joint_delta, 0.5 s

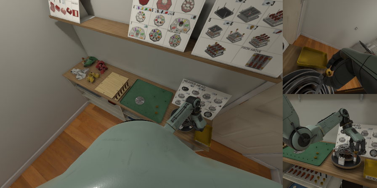R joints 52 17 90 -39 -108 86, 287 -470 1012, 0 -1 -100, -87 -49 1, 31, tips 19 31 149, 30 81 150, 8 81 150, -13 48 79. Torso joints 839. Base. Camera 101 -8 1807, 56 -5 -83, -10 -100 0

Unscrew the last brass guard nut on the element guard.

R501500499501500497490t500506500i500496500m500495500r500500500 B500500500
